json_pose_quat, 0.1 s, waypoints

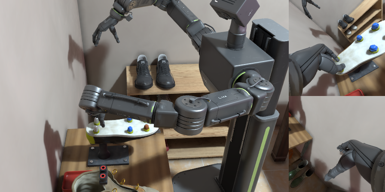R 492 -317 308, 0 0 -100, 100 0 0, 81, tips 13 -10 103, 18 89 104, 3 90 105, -11 90 102, -24 88 86. L 598 82 201, 1 0 -100, 17 98 0, 7, tips 22 -25 103, 13 -53 105, 5 -37 54, -8 -34 49, -18 -33 45. Base. Camera 692 971 963, -22 -77 -59, -96 28 0
{"right": {"position": [0.492, -0.317, 0.308], "rotation": [0.001, -0.707, -0.707, 0.000], "gripper": 0.081, "thumb": [0.013, -0.010, 0.103], "index": [0.018, 0.089, 0.104], "middle": [0.003, 0.090, 0.105], "ring": [-0.011, 0.090, 0.102], "little": [-0.024, 0.088, 0.086]}, "left": {"position": [0.598, 0.082, 0.201], "rotation": [0.004, 0.087, 0.996, 0.001], "gripper": 0.007, "thumb": [0.022, -0.025, 0.103], "index": [0.013, -0.053, 0.105], "middle": [0.005, -0.037, 0.054], "ring": [-0.008, -0.034, 0.049], "little": [-0.018, -0.033, 0.045]}, "base": [0.000, 0.000, 0.000]}

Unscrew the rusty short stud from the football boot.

{"right": {"position": [0.493, -0.316, 0.308], "rotation": [0.000, -0.707, -0.707, 0.001]}, "left": {"position": [0.492, 0.112, 0.211], "rotation": [0.001, 0.270, 0.963, -0.002], "gripper": 0.021, "thumb": [0.013, -0.015, 0.104], "index": [0.013, -0.061, 0.105], "middle": [0.005, -0.037, 0.062], "ring": [-0.008, -0.034, 0.054], "little": [-0.018, -0.033, 0.048]}}
